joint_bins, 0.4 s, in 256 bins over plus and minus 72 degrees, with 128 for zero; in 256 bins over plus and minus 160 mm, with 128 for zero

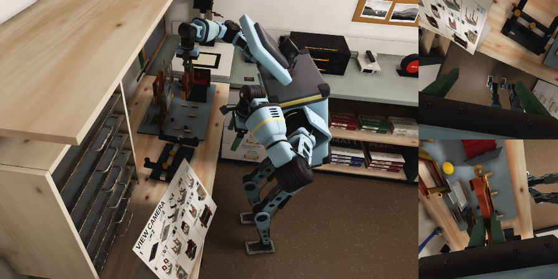R joints 133 46 -95 90 108 -104 149, 495 -282 320, 1 0 -100, -97 24 -1, 11. L joints 144 68 -83 132 115 -104 67, 317 289 352, 26 0 -97, 0 -100 0, 110. Torso joints 477. Base. Camera 476 1191 1175, -6 -73 -68, -100 4 3

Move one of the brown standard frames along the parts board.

120 138 124 160 124 142 143 1 127 128 127 128 127 129 128 255 130 128 128 128
